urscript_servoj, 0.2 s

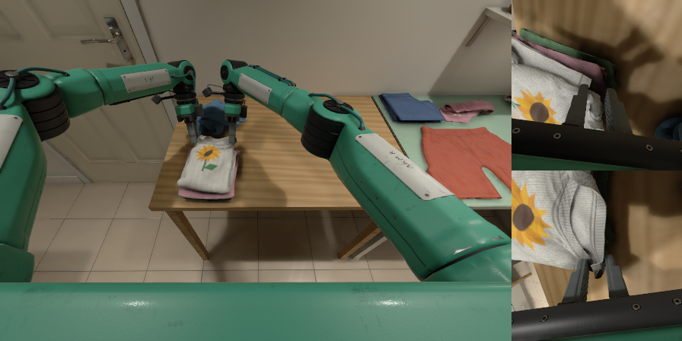R joints 79 -11 -84 27 98 -101 -50, 666 84 73, -44 10 -89, 90 2 -44, 22. L joints 91 25 -110 60 -61 92 121, 664 214 72, -43 -9 -90, 90 -1 -44, 22. Torso joints 570. Base. Head 0 53. Camera 131 2 592, 60 0 -80, 0 -100 0
servoj([1.3874, -0.1959, -1.4597, 0.4793, 1.7189, -1.7656, -0.8718]) # right
rq_move(205) # right
servoj([1.5823, 0.4447, -1.9267, 1.0422, -1.0711, 1.6113, 2.1066]) # left
rq_move(203) # left
set_torso([0.570])
set_base([0.000, 0.000, 0.0000])
set_head([-0.0013, 0.9213])

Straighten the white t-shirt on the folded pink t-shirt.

servoj([1.4230, -0.1272, -1.4945, 0.6352, 1.7344, -1.7015, -0.7992]) # right
rq_move(196) # right
servoj([1.6249, 0.4831, -1.9221, 1.1248, -1.1067, 1.5484, 2.1429]) # left
rq_move(194) # left
set_base([0.000, 0.000, 0.0007])
set_head([-0.0033, 0.9215])
